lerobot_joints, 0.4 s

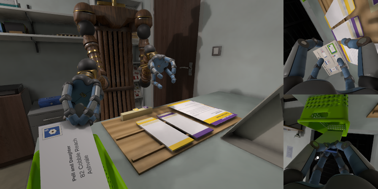R joints -21 25 32 93 -9 -51 -58, 930 -311 164, 88 -15 -45, 40 74 54, 5, tips 0 -12 177, 11 -2 177, -1 13 177, -12 2 177. L joints -27 2 9 134 -13 -80 34, 676 122 218, 84 -3 -54, -51 -39 -77, 91, tips 0 60 179, 48 0 179, 0 -51 179, -48 0 179. Torso joints 393. Base. Camera 1309 -275 330, -90 35 -26, 37 93 -2
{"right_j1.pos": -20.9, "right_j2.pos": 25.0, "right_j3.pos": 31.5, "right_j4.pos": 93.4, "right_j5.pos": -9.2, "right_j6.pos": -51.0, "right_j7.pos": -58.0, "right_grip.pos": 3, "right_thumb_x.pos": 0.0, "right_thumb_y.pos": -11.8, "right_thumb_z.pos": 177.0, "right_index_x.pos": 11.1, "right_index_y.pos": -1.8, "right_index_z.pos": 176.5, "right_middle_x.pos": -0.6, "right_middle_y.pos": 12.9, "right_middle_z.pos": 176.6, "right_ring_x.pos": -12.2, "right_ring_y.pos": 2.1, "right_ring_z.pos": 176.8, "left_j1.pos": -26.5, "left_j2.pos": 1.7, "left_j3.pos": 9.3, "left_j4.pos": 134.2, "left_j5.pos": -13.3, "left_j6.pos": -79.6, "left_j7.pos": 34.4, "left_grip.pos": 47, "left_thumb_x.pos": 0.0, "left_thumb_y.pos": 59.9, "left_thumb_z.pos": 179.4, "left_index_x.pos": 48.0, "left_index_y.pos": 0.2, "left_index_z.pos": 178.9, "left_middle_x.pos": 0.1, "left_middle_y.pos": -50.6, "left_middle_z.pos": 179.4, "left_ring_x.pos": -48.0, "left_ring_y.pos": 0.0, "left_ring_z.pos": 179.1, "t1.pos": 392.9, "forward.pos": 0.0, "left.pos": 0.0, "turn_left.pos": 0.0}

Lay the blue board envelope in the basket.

{"right_j1.pos": -19.8, "right_j2.pos": 27.9, "right_j3.pos": 30.9, "right_j4.pos": 87.0, "right_j5.pos": -11.8, "right_j6.pos": -51.6, "right_j7.pos": -58.2, "right_grip.pos": 0, "right_thumb_x.pos": -8.0, "right_thumb_y.pos": 20.1, "right_thumb_z.pos": 150.2, "right_index_x.pos": -24.9, "right_index_y.pos": 19.2, "right_index_z.pos": 144.5, "right_middle_x.pos": 19.2, "right_middle_y.pos": -25.1, "right_middle_z.pos": 143.6, "right_ring_x.pos": 25.8, "right_ring_y.pos": -19.9, "right_ring_z.pos": 142.9, "left_j1.pos": -26.6, "left_j2.pos": -13.2, "left_j3.pos": 6.1, "left_j4.pos": 139.4, "left_j5.pos": -24.1, "left_j6.pos": -67.0, "left_j7.pos": 60.7, "left_grip.pos": 26, "left_thumb_x.pos": 0.0, "left_thumb_y.pos": 38.5, "left_thumb_z.pos": 179.4, "left_index_x.pos": 28.9, "left_index_y.pos": 0.2, "left_index_z.pos": 179.0, "left_middle_x.pos": 0.1, "left_middle_y.pos": -29.1, "left_middle_z.pos": 179.5, "left_ring_x.pos": -28.8, "left_ring_y.pos": 0.0, "left_ring_z.pos": 179.2, "t1.pos": 392.9, "forward.pos": 0.0, "left.pos": 0.0, "turn_left.pos": 0.0}
